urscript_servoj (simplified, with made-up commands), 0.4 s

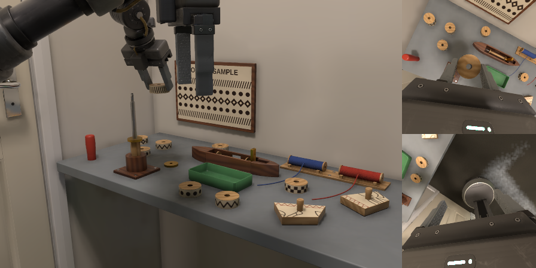R joints 152 -14 -131 87 -26 62 -154, 452 61 300, 0 0 -100, 0 -100 0, 110. L joints 118 -12 87 116 69 2 29, 473 552 233, 33 38 -86, 75 -66 0, 51. Torso joints 597. Base. Camera 330 -474 366, 23 94 -25, 97 -24 -2
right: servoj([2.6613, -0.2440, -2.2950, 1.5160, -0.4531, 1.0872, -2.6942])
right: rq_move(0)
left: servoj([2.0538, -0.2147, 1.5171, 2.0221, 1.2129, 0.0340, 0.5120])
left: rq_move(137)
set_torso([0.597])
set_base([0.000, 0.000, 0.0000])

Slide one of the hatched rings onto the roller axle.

right: servoj([2.6597, -0.2457, -2.2972, 1.5116, -0.4528, 1.0893, -2.6959])
left: servoj([2.1805, -0.1852, 1.4727, 2.2045, 1.1982, 0.0980, 0.2459])
left: rq_move(160)
set_base([0.000, 0.000, 0.0006])
